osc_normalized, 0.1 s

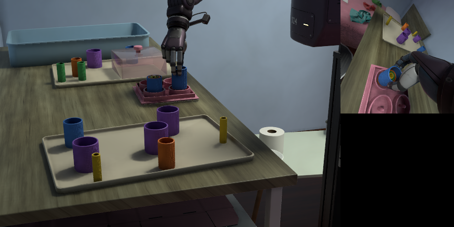R 378 -224 87, 0 -2 -100, 45 89 -1, 38, tips 13 11 104, 20 62 106, 5 62 105, -8 36 48, -18 35 43. Base. Camera 745 1162 475, -22 -91 -34, -97 24 -2

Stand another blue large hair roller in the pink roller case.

[0.000, 0.000, -0.014, 0.000, 0.000, 0.000, 0.43, 0.000, 0.000, 0.000, 0.000, 0.000, 0.000, 0.000, 0.000, 0.000, 0.000, 0.000, 0.000, 0.000, 0.000, 0.000, 0.000, 0.000, 0.000]
